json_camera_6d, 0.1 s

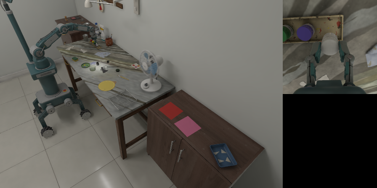R -589 -679 2346, 18 63 75, 62 52 -58, 29. Base. Camera 1138, 0 -74 -67
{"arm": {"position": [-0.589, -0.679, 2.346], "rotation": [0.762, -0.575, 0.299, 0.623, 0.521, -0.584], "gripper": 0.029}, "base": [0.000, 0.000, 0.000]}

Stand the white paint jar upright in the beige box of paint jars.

{"arm": {"position": [-0.580, -0.677, 2.355], "rotation": [0.762, -0.575, 0.299, 0.623, 0.521, -0.584], "gripper": 0.000}, "base": [0.000, 0.000, 0.000]}
